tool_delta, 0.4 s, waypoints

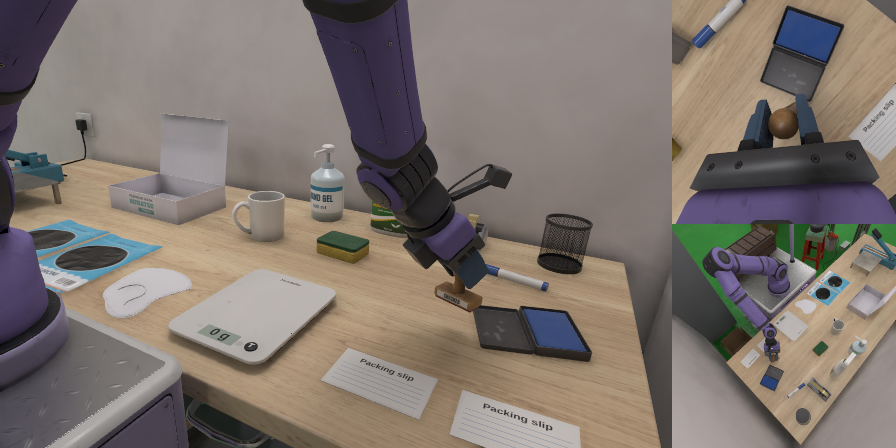R 188 263 548, 60 77 22, 35 0 -94, 30. Camera 372, 1 35 94, 100 -3 0

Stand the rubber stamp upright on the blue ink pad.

R553524531464500544470
